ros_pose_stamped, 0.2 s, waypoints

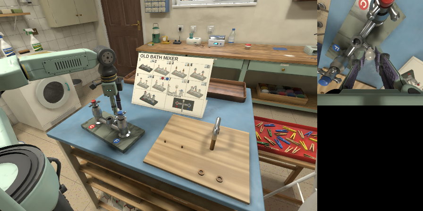R 673 172 102, 0 0 -100, 88 48 0, 25. Base. Camera 216 -256 508, 76 35 -56, 40 -92 -4
pose: {position: {x: 0.6727, y: 0.1718, z: 0.1018}, orientation: {x: -0.509, y: -0.861, z: -0.002, w: 0.001}}
gripper: {position: 0.0252}
base: {forward: 0.0000, left: 0.0000, turn_left: 0.000}

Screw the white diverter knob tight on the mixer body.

pose: {position: {x: 0.6727, y: 0.1715, z: 0.1014}, orientation: {x: -0.739, y: -0.674, z: -0.002, w: 0.000}}
gripper: {position: 0.0003}
base: {forward: 0.0000, left: 0.0001, turn_left: 0.000}
